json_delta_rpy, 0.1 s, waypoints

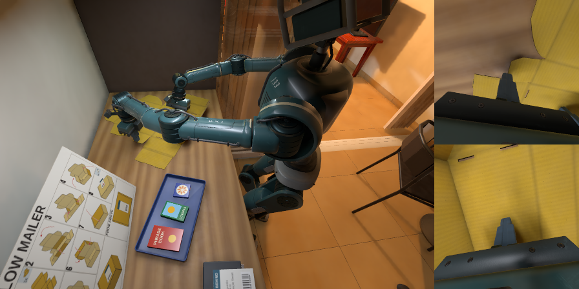R 555 -29 17, -1 27 -96, 100 9 1, 0. L 633 196 51, 1 -2 -100, 8 -100 2, 0. Base. Camera 84 662 743, 22 -63 -74, -92 -39 6

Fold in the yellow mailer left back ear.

{"right": {"position": {"x": -2.7, "y": -0.7, "z": -16.9}, "rotation": {"roll": -0.4, "pitch": 0.8, "yaw": 0.1}}, "left": {"position": {"x": 0.9, "y": 12.7, "z": -37.8}, "rotation": {"roll": 0.5, "pitch": 0.9, "yaw": -0.5}}, "base": {"forward": 0.6, "left": 0.2, "turn_left": 0.0}}
